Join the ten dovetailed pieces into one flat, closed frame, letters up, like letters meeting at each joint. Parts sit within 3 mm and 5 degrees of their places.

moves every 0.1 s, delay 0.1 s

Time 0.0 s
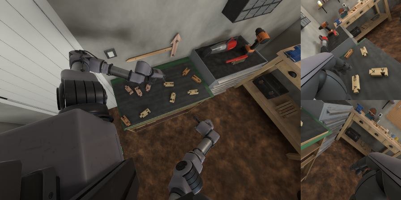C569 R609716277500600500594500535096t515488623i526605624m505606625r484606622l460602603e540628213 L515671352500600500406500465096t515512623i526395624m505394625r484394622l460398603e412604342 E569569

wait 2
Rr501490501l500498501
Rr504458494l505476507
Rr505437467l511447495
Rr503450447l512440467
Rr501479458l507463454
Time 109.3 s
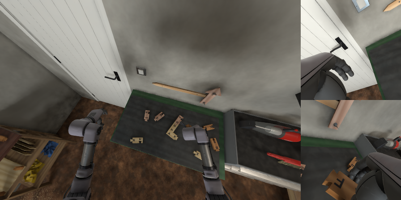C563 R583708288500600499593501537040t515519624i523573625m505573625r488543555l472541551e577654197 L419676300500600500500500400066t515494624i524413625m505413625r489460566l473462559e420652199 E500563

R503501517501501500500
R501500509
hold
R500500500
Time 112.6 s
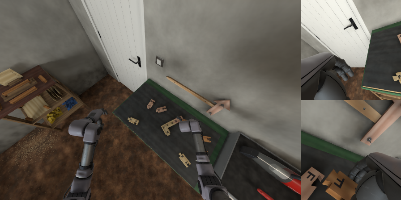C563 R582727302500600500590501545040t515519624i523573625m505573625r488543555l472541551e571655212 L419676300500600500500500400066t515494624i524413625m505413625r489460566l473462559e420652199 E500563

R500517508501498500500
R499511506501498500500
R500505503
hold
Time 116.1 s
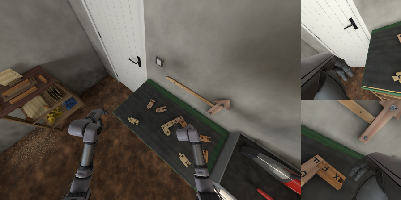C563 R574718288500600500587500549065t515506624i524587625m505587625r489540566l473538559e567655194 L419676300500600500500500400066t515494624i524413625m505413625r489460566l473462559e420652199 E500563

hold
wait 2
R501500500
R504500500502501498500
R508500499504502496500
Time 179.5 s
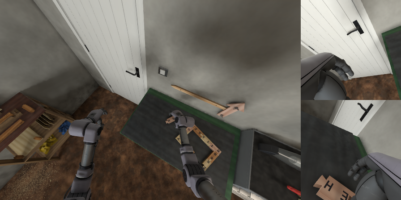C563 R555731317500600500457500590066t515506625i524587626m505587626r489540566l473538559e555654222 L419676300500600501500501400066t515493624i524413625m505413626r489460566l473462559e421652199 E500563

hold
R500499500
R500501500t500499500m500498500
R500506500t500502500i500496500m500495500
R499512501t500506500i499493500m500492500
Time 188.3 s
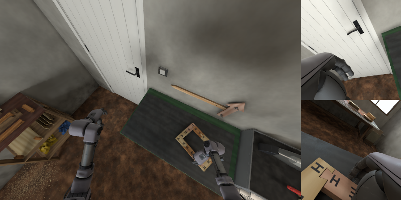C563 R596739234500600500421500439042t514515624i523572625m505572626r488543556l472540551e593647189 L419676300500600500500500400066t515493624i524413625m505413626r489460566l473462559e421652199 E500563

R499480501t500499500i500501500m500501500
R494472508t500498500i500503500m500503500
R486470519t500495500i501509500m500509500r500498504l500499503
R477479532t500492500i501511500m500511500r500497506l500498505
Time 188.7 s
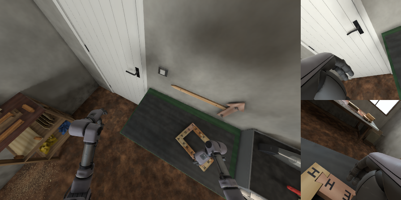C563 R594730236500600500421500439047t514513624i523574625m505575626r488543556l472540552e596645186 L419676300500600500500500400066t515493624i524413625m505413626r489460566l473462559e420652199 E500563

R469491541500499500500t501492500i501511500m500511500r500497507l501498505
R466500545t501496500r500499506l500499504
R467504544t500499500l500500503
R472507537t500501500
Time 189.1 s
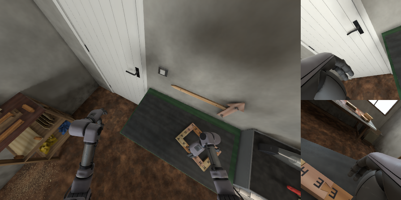C563 R582727252500600500422500438066t515505624i524587625m505587626r489540564l473538558e582652200 L419676300499600501500501400066t515493624i524413625m505413626r489460566l473462559e421652199 E500563

R477510530r500500501
R485509519l500500501
R490507513
R495504507
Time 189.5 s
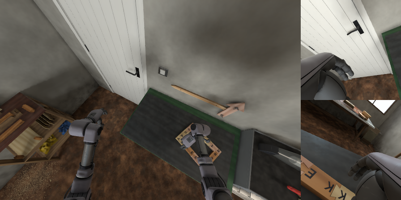C563 R574730263500600499422500438066t515506624i524587625m505587626r489540566l473538559e574654210 L419676300500600501500501400066t515493624i524413625m505413626r489460566l473462559e421652199 E500563

hold
hold
hold
R500507499t500501500i500498500m500498500
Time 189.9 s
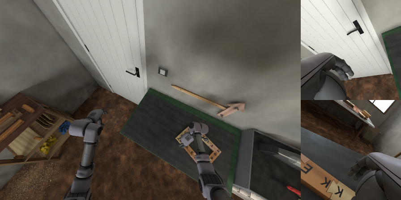C563 R573731265500600500422500438066t515506624i524587625m505587626r489540566l473538560e573654211 L419676300500600500500500400066t515493624i524413625m505413626r489460566l473462559e421652199 E500563

R500513499t500505500i500495500m500495500
R500517500t500508500i499492500m500491500
R500516501t500511500i499490500m500490500
R500513500t500511500i499494500m500494500
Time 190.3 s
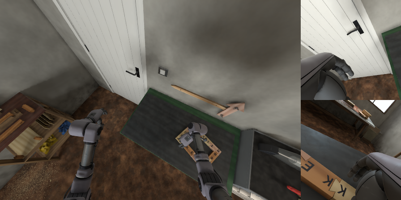C563 R573736264500600500422500438053t515512625i524581625m505580626r489540566l473538560e572654214 L419676300500600500500500400066t515493624i524413625m505413626r489460566l473462559e421652199 E500563

R500509499t500503500i500495500m500495500
Rt500498500i500499500m500499500
R500502500t500502500i500498500m500497499l500500499
Rt501508498i500496499m500496498r500500497l500500497
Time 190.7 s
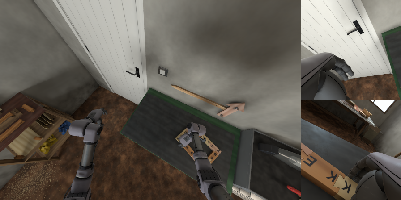C563 R573739264500600500422500438044t515516625i523575625m505575626r489540566l473538560e571654215 L419676300500600500500500400066t515493624i524413625m505413626r489460566l473462559e421652199 E500563

Rt501512498i499494499m500493498
Rr500500497l500500498
Ri500494500m500493499r500500497l500500498
Rl500500498
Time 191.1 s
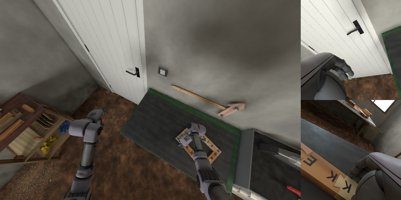C563 R573740264500600500422500438040t515519624i523574625m505573625r489540562l473538557e571654215 L419676300500600500500500400066t515493624i524413625m505413626r489460566l473462559e421652199 E500563

Ri500494499r500500497l500500498
Rt500511498r500501497l500500498
hold
Rr500501498l500501498
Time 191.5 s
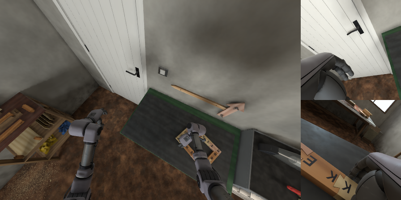C563 R573740264500600500422500438040t515518624i523573625m505573625r488541559l473538554e571654215 L419676300500600500500500400066t515493624i524413625m505413626r489460566l473462559e421652199 E500563

hold
hold
R501500500r500501499l500501499
R501500500500501500500
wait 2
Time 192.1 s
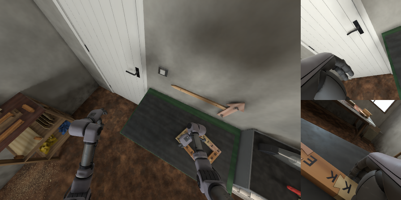C563 R573740264500600500421500439040t514518624i523573625m505573625r488542556l472539552e572654215 L419676300500600500500500400066t515493624i524413625m505413626r489460566l473462559e421652199 E500563

hold
hold
R501500500500501500500
hold
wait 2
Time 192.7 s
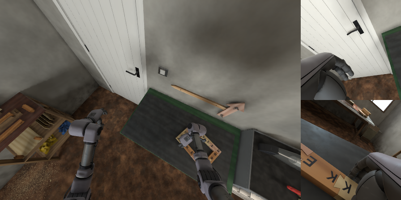C563 R573740264500600500421500439040t514518624i523573625m505573625r488542556l472540551e572654215 L419676300500600500500500400066t515493624i524413625m505413626r489460566l473462559e421652199 E500563

Rt502511498r500501499l500501499
R500500500500501500500
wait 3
R500499500t501506499i500498499m500497499
R500498500t499500500i500500501m500499500
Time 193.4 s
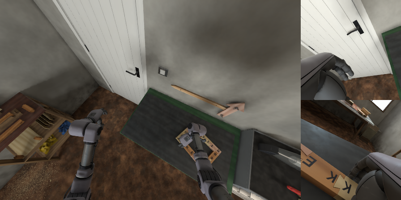C563 R573740264500600500420500440040t515518624i523573625m505573625r488543555l472540551e572654215 L419676300500600500500500400066t515493624i524413625m505413626r489460566l473462559e421652199 E500563

Rt500499500i500501500m500501500
R500497500
R500490500t500499500i500501500m500501500
R500480500500501500500t500499500i500501500m500501500
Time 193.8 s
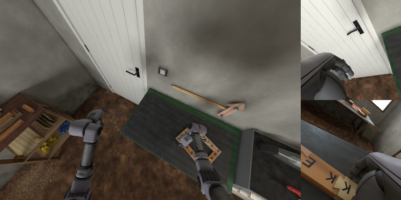C563 R573738264500600500420500440043t514516624i523574625m505575626r488543555l472540551e572654214 L419676300500600500500500400066t515493624i524413625m505413626r489460566l473462559e421652199 E500563

R502468504500507500500t500495500i500505500m500505500r500500501
R503460508500515500500t500492500i501509500m500509500r500498505l500499504
R505462514500524500500t501490500i501511500m500511500r500499505
R505467517500531500500t501494500r500499505l500499504
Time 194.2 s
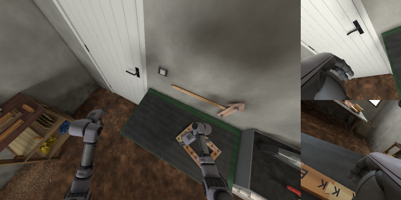C563 R574723267501600500410501456060t515509624i524583626m505583626r488542560l472540554e580653206 L419676300500600500500500400066t515493624i524413625m505413626r489460566l473462559e420652199 E500563

R505471519500534501500r500499505l500499504
R505472519500534501500r500499505l500499504
R506473519500534501500r500499503l500499503
R506474519500533501500r500499502l500499502
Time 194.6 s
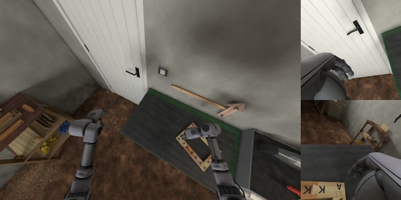C563 R576712275501600500400501502066t515506624i524587626m505587626r489541565l473538558e592649200 L419676300500600500500500400066t515493624i524413625m505413626r489460566l473462559e420652199 E500563

R505474518501533500500
R505474519501533500500
R505473519501534500500
R506473519500534501500
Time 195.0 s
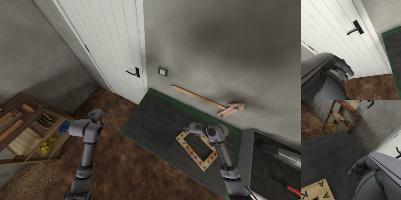C563 R579701283501600500412501547066t515506624i524587626m505587626r489540566l473538559e599645194 L419676300500600500500500400066t515493624i524413625m505413626r489460566l473462559e420652199 E500563

R505474518500533501500
R506474519501533500500
R505473519501534500500
R505474518500533500500
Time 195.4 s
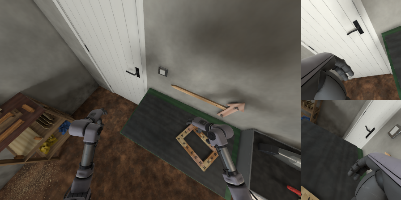C563 R581690290500600500443500582066t515506624i524587626m505587626r489540566l473538559e599644191 L419676300500600500500500400066t515493624i524413625m505413626r489460566l473462559e420652199 E500563

R505474518500532500500
R505476518500531499500
R504479515500527499500
R503483513500522500500
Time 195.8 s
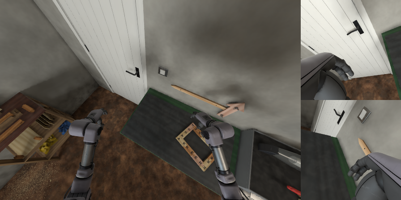C563 R583680297500600500483500599066t515506624i524587626m505587626r489540566l473538559e589650195 L419676300500600501500501400066t515493624i524413625m505413626r489460566l473462559e421652199 E500563

R503488509500516500500
R502492506499511499500
hold
R500499501500502500500
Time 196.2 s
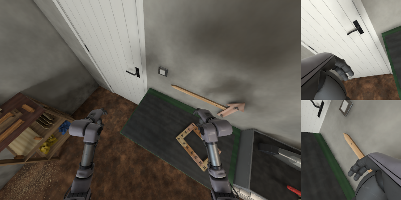C563 R584676300500600500500500600066t515506624i524587626m505587626r489540566l473538559e583652199 L419676300500600501500501400066t515493624i524413625m505413626r489460566l473462559e421652199 E500563

hold
hold
hold
hold
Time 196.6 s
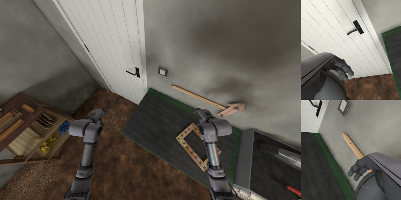C563 R584676300500600500501500600066t515506624i524587626m505587626r489540566l473538559e583652199 L419676300500600500500500400066t515493624i524413625m505413626r489460566l473462559e421652199 E500563

hold
hold
hold
hold
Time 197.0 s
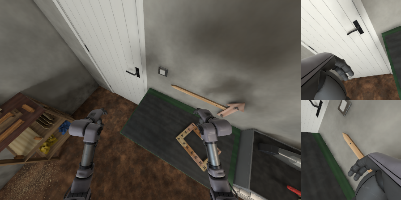C563 R584676300500600500500500600066t515506624i524587626m505587626r489540566l473538559e583652199 L419676300500600500500500400066t515493624i524413625m505413626r489460566l473462559e421652199 E500563

hold
hold
hold
hold
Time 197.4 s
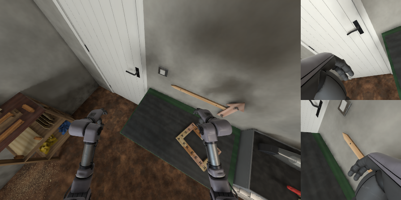C563 R584676300500600500500500600066t515506624i524587626m505587626r489540566l473538559e583652199 L419676300500600500500500400066t515493624i524413625m505413626r489460566l473462559e421652199 E500563

done
